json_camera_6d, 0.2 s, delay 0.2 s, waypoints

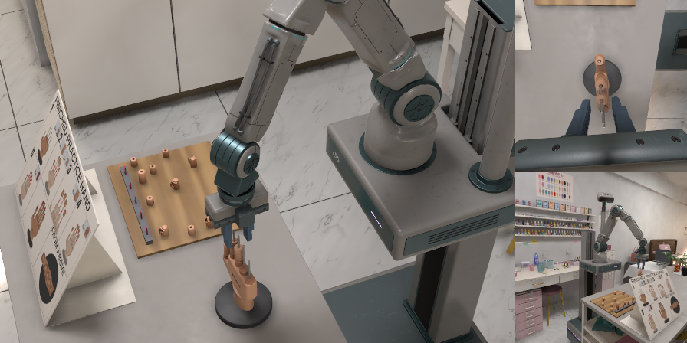R -38 127 1655, 1 71 71, 90 -31 30, 31. Base. Camera 1470, -1 -70 -71
{"arm": {"position": [-0.038, 0.127, 1.655], "rotation": [-0.433, -0.637, 0.638, 0.901, -0.310, 0.302], "gripper": 0.031}, "base": [0.000, 0.000, 0.000]}

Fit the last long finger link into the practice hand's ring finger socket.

{"arm": {"position": [-0.079, 0.050, 1.676], "rotation": [-0.430, -0.638, 0.639, 0.903, -0.309, 0.299], "gripper": 0.031}, "base": [0.000, 0.000, 0.000]}
